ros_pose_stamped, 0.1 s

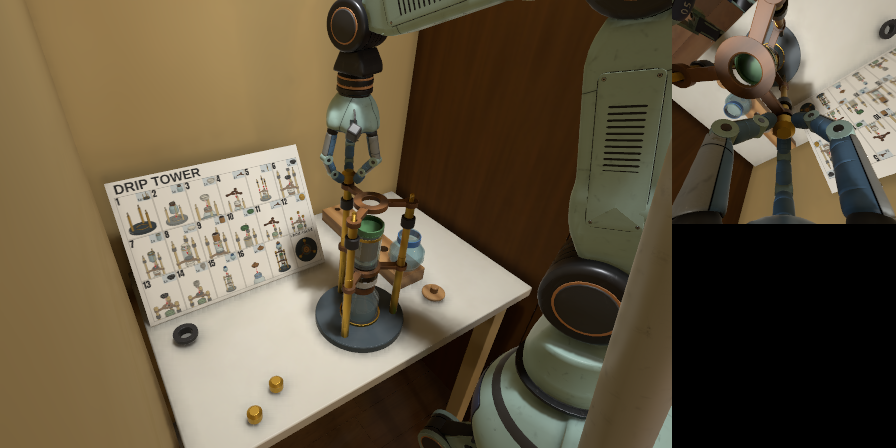R 386 -16 318, 0 0 -100, 99 10 0, 20, tips 0 -18 146, 15 9 146, -15 9 146. Base. Camera 15 539 659, 48 -67 -56, -80 -60 4
pose: {position: {x: 0.3864, y: -0.0161, z: 0.3176}, orientation: {x: 0.670, y: 0.743, z: 0.001, w: 0.001}}
gripper: {position: 0.0196}
thumb: {thumb_x: 0.0000, thumb_y: -0.0179, thumb_z: 0.1460}
index: {index_x: 0.0153, index_y: 0.0091, index_z: 0.1463}
middle: {middle_x: -0.0154, middle_y: 0.0088, middle_z: 0.1463}
base: {forward: 0.0000, left: 0.0000, turn_left: 0.000}

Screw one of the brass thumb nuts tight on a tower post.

pose: {position: {x: 0.3864, y: -0.0161, z: 0.3185}, orientation: {x: 0.832, y: 0.555, z: 0.000, w: 0.001}}
gripper: {position: 0.0051}
thumb: {thumb_x: 0.0000, thumb_y: -0.0060, thumb_z: 0.1409}
index: {index_x: -0.0013, index_y: 0.0014, index_z: 0.1373}
middle: {middle_x: 0.0009, middle_y: -0.0002, middle_z: 0.1372}
base: {forward: -0.0001, left: 0.0000, turn_left: 0.000}
